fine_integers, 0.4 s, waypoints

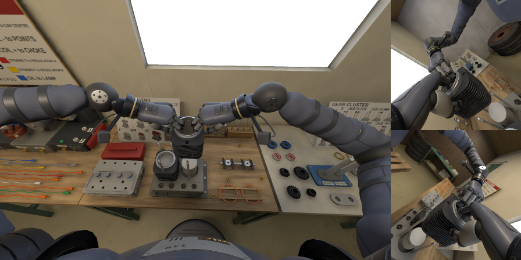R 417 -12 394, 20 28 -94, -7 96 28, 11, tips 16 36 123, 24 63 124, 5 60 125, -10 43 56, -22 42 51. L 415 84 395, 20 -33 -92, 6 95 -32, 11, tips 14 -34 123, 22 -61 124, 6 -59 125, -10 -43 56, -22 -42 51. Base. Head 2 49. Camera 129 4 741, 65 2 -76, 3 -100 0
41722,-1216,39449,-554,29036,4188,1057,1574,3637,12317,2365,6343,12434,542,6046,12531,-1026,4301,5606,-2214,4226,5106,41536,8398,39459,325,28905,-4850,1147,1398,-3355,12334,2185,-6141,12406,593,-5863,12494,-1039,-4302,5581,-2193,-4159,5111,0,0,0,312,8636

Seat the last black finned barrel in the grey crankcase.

40911,-596,39343,-612,29044,4461,0,1774,7338,10217,2146,4668,11801,473,3818,11266,-1060,4256,5554,-2177,4230,5110,40730,8976,39448,354,28916,-4970,0,1892,-7355,10141,2073,-4639,11814,486,-3791,11282,-1015,-4249,5598,-2119,-4067,5174,-3,1,-2,313,8636
